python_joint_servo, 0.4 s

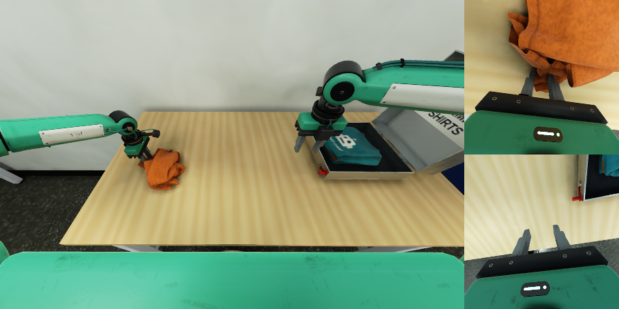R joints 116 55 -109 124 104 -84 67, 464 -237 214, 0 0 -100, -1 -100 0, 48. L joints 100 59 -122 99 -89 66 -51, 569 389 21, 0 0 -100, -100 0 0, 28. Torso joints 594. Base. Head 0 50. Camera 132 1 581, 64 0 -77, 0 -100 0
right.servo_j([2.031, 0.955, -1.906, 2.168, 1.811, -1.469, 1.168])
right.gripper.move(0.048)
left.servo_j([1.740, 1.031, -2.126, 1.734, -1.550, 1.151, -0.898])
left.gripper.move(0.028)
torso.move(0.594)
base.move(0.000, 0.000, 0.000)
head.move(0.002, 0.874)

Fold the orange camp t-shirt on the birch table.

left.servo_j([1.738, 1.037, -2.127, 1.742, -1.554, 1.149, -0.895])
left.gripper.move(0.017)
